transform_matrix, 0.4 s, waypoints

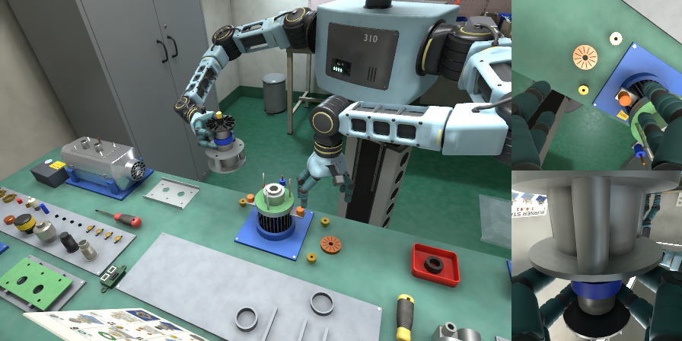R 461 -172 285, 10 99 0, -99 10 0, 41, tips 18 -29 130, 19 28 130, -19 25 130, -19 -26 130. L 369 108 184, 0 0 -100, 81 -59 0, 92, tips 19 54 131, 19 -54 131, -19 -55 131, -19 55 131. Base. Camera 825 423 693, -49 -62 -61, -75 66 -8
right matrix: -0.001 -0.995 0.104 0.461 -0.001 0.104 0.995 -0.172 -1.000 0.001 -0.001 0.285; gripper: 0.041; thumb: 0.018 -0.029 0.130; index: 0.019 0.028 0.130; middle: -0.019 0.025 0.130; ring: -0.019 -0.026 0.130
left matrix: 0.587 0.809 0.000 0.369 0.809 -0.587 0.003 0.108 0.003 -0.002 -1.000 0.184; gripper: 0.092; thumb: 0.019 0.054 0.131; index: 0.019 -0.054 0.131; middle: -0.019 -0.055 0.131; ring: -0.019 0.055 0.131
base: 0.000 0.000 0.000

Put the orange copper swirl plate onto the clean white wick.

right matrix: 0.001 -0.994 0.107 0.460 0.005 0.107 0.994 -0.172 -1.000 0.000 0.005 0.286; gripper: 0.026; thumb: 0.019 -0.005 0.123; index: 0.020 -0.010 0.112; middle: -0.018 -0.010 0.113; ring: -0.018 0.008 0.114
left matrix: 0.590 0.807 -0.003 0.358 0.807 -0.590 -0.006 0.137 -0.006 0.001 -1.000 0.096; gripper: 0.057; thumb: 0.019 0.035 0.131; index: 0.019 -0.036 0.131; middle: -0.019 -0.036 0.131; ring: -0.019 0.036 0.131
